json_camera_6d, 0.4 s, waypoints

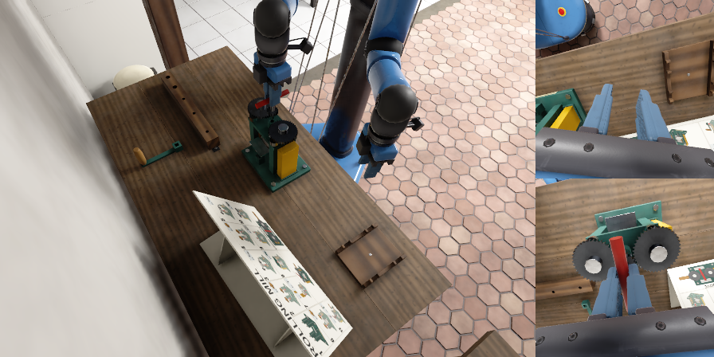R 12 -213 852, 2 53 85, 54 71 -45, 13. L 257 -30 827, 1 53 85, 15 84 -53, 33. Base. Camera 880, -1 -53 -85
{"right": {"position": [0.012, -0.213, 0.852], "rotation": [0.839, -0.468, 0.276, 0.543, 0.708, -0.451], "gripper": 0.013}, "left": {"position": [0.257, -0.030, 0.827], "rotation": [0.989, -0.133, 0.070, 0.150, 0.837, -0.526], "gripper": 0.033}, "base": [0.000, 0.000, 0.000]}

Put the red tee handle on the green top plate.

{"right": {"position": [0.012, -0.206, 0.860], "rotation": [0.839, -0.469, 0.275, 0.543, 0.708, -0.451], "gripper": 0.000}, "left": {"position": [0.256, -0.029, 0.827], "rotation": [0.989, -0.133, 0.070, 0.150, 0.837, -0.526], "gripper": 0.032}, "base": [0.000, 0.000, 0.000]}
